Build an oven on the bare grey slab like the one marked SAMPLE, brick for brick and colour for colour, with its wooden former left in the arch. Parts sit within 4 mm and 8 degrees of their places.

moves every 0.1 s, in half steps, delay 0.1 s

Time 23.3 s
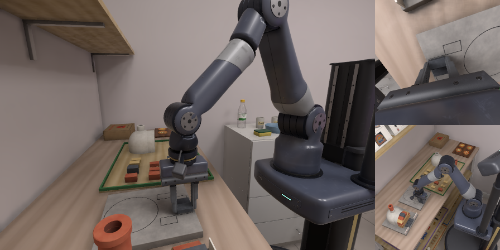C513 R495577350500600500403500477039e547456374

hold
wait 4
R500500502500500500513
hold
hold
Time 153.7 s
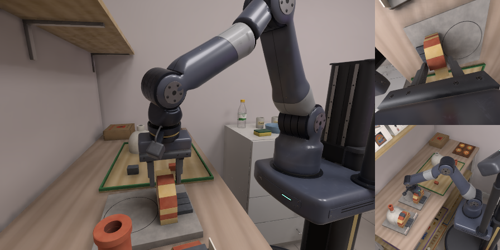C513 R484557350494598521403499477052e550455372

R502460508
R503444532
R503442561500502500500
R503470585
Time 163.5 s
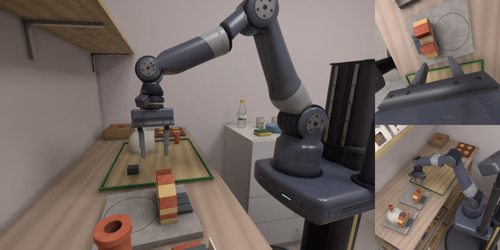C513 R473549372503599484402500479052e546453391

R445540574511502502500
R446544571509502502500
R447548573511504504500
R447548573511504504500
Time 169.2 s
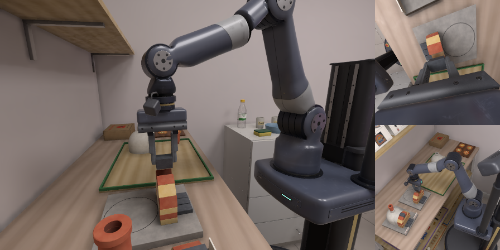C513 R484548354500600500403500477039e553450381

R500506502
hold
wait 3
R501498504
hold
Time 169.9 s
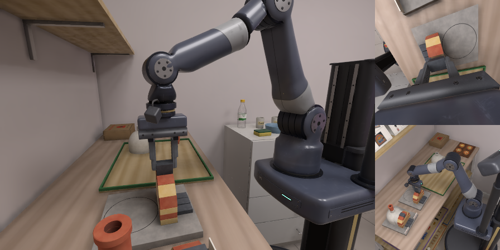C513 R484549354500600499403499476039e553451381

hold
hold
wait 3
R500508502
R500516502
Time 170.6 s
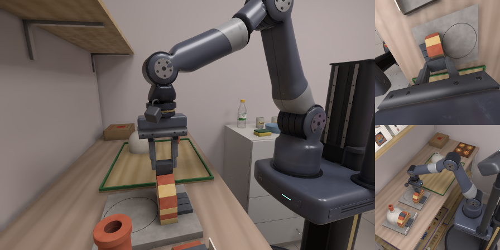C513 R484550354500600499403499476039e553451381

R500518502
R500514502
R502512502
R502508502
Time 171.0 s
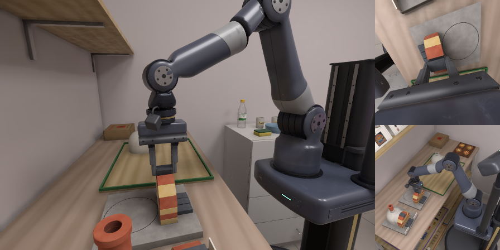C513 R483554354500600499403499476039e551452380

hold
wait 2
R500498500
hold
hold
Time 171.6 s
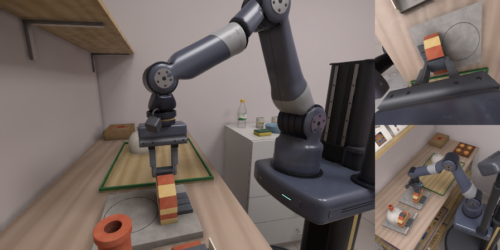C513 R483554354500600499403499476039e551452380

hold
R500498502500500500513
hold
hold
hold
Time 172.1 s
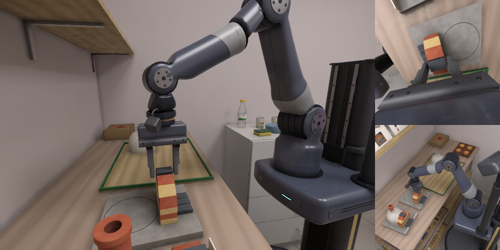C513 R483554354500600500403500476052e551452380

hold
hold
R500482508500504502500
R496464519500508502500
R486458540498520502500
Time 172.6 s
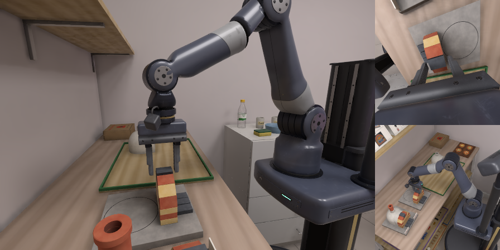C513 R483551356499600500402499479052e552451381

R478464560496530501500
R475476571497536503500
R475486573498536502500
R473492574498536502500
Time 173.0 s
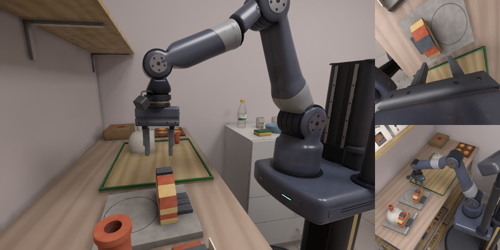C513 R477545370497600498400497505052e553449388

R473496574497536503500
R473498574497536503500
R472498576498538502500
R472500576498538502500
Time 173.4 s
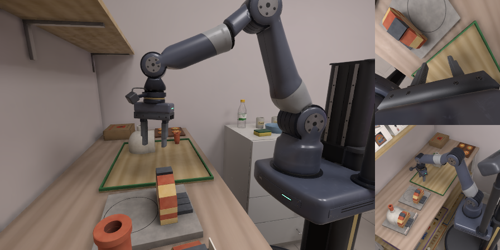C513 R471544386494600497405496532052e551450394

R473500574498536502500
R474500575499536504500
R473500574499538504500
R473500574497538503500
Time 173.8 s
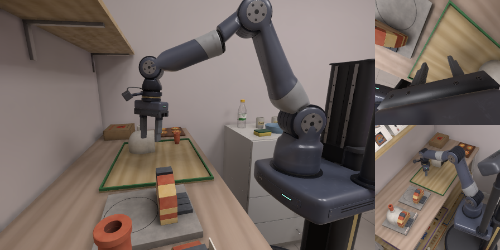C513 R465545402491600497418494557052e547452400

R472500576497536503500
R473500574498536502500
R473500574498536502500
R473500574499536504500
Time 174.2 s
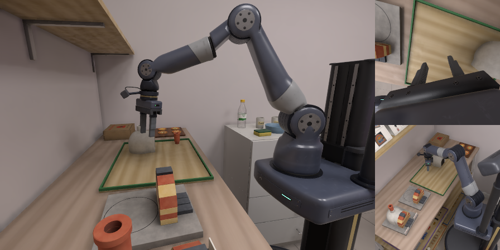C513 R459545419489599497438495578052e543456406

R473498574499536504500
R473498574497536503500
R474500575497538503500
R474500575498538502500
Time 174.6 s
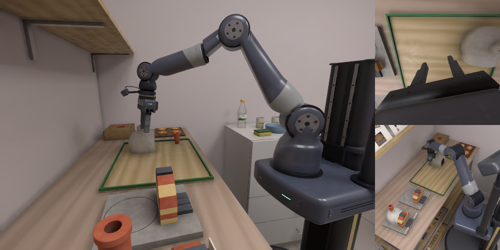C513 R453545435486599499462496592052e538461414

R473500574498536502500
R473500574499536504500
R474500575499536504500
R474500575497536503500
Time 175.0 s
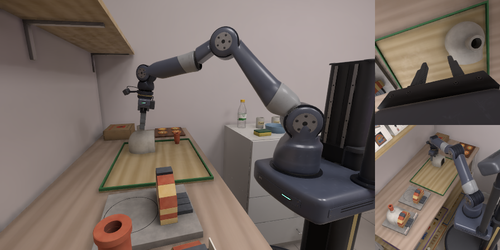C513 R447545452484599501489497599052e533468421

R473500574497536503500
R475500571498536502500
R477498564498532502500
R483498551498522502500
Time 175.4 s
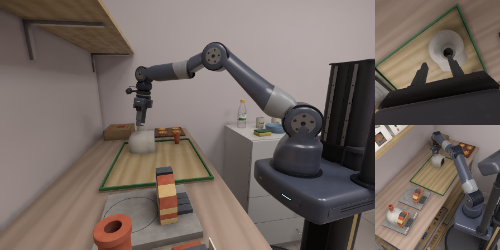C513 R441545467483599503515499599052e527478429

R488500538500514502500
R496498517
hold
R502498500
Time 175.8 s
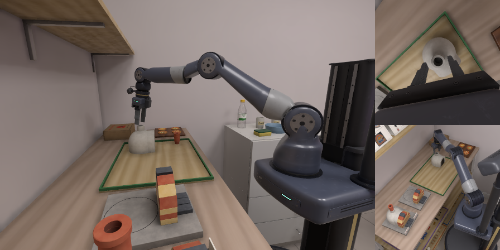C513 R439545473483598504522500598052e525483432

hold
hold
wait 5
R503498497
hold
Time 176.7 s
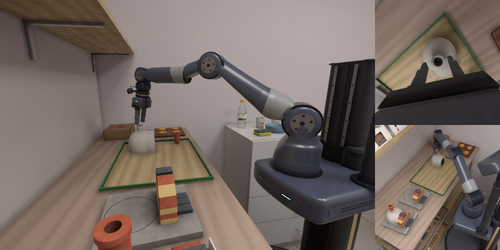C513 R439545472483598504521499598052e525482432

R502496498
hold
hold
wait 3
R502510500
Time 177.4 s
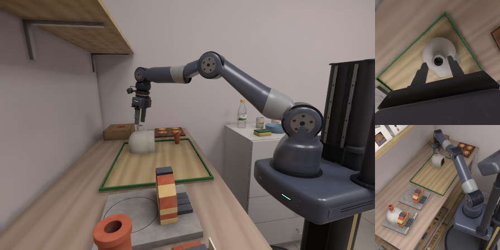C513 R439545472483598504521499598052e525482432

R504522501
R504530501
R502528502
R502524500
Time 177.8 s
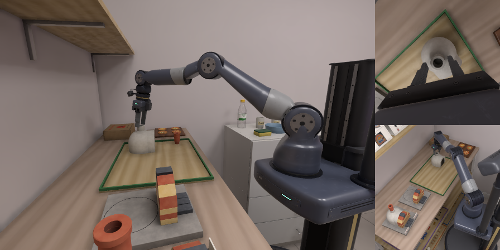C513 R439550472483598504521499598052e524483432

R502514500
R504506499
hold
R502498500
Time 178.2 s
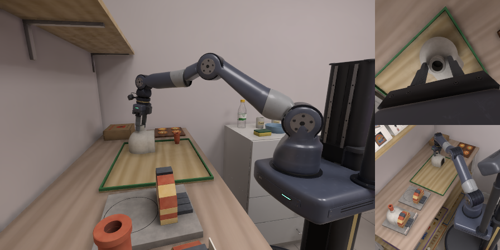C513 R439554472483598504521499598052e524483432

hold
R502498500500500500468
hold
hold
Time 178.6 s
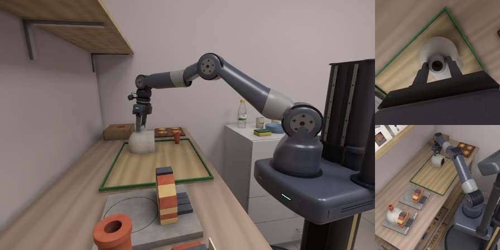C513 R439553473483598504521499598038e524484432

hold
hold
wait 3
R503482487
R506468470
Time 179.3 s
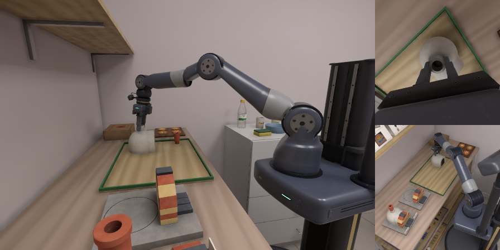C513 R439553472483598504522500598035e524483432

R509456441500498502500
R514454417
R517462402
R518474398
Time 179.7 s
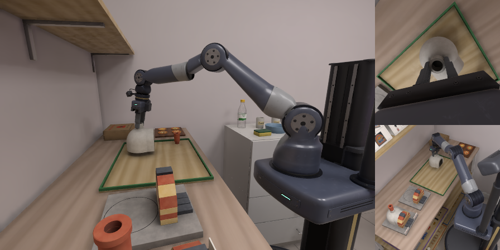C513 R441546458482598504521500598035e529471423

R518482398500498498500
R519482400
R517484400500498500500
R519484400
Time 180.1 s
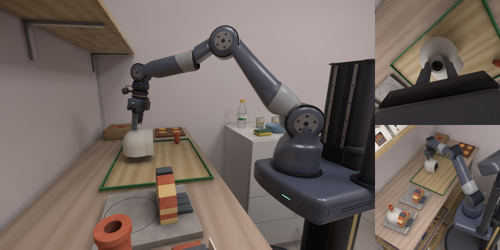C513 R444544435482598504520500598035e534463411

R519484402
R518484398
R517486400500498500500
R516486398
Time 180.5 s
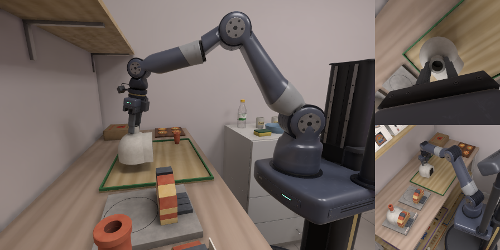C513 R448542413482598504519500598035e539458402

R517484400
R517484400500498498500
R517484400
R517486402500498500500
